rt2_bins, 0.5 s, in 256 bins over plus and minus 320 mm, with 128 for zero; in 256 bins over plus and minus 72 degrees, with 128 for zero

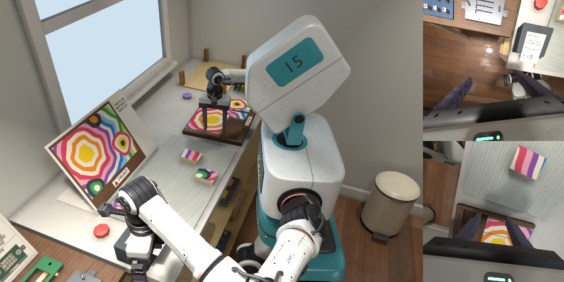R 313 -437 930, -1 -1 -100, 99 -13 -1, 72. L 419 340 1052, 0 0 -100, 0 -100 0, 128. Base. Camera 244 796 1805, 5 -79 -61, -100 -7 1

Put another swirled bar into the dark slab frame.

0 148 162 128 128 128 211 111 128 128 128 128 128 128 0 128 128 128
